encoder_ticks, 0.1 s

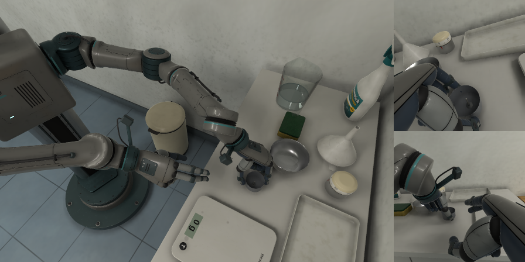R joints 110 1 66 77 46 23 -63, 600 271 91, 3 74 -68, 97 14 19, 71, tips 16 36 120, 24 124 108, 4 122 118, -8 26 68, -18 29 65. L joints 79 47 111 59 29 78 -134, 741 404 17, 21 -19 -96, -66 -75 0, 25, tips 23 -14 122, 21 -79 124, 5 -29 74, -8 -27 68, -18 -29 64. Torso joints 640. Camera 852 123 626, -47 35 -81, 64 77 -4
3294,2057,2795,2919,2573,2313,1328,71,16,36,120,24,124,108,4,122,118,-8,26,68,-18,29,65,2946,2584,3313,2722,2381,2935,521,25,23,-14,122,21,-79,124,5,-29,74,-8,-27,68,-18,-29,64,640

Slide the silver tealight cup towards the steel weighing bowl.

3294,2057,2795,2919,2574,2312,1328,72,17,36,119,24,124,108,4,121,118,-9,26,69,-17,29,65,2945,2585,3313,2725,2379,2934,525,23,24,-14,122,21,-79,124,5,-29,74,-8,-26,68,-17,-29,64,640
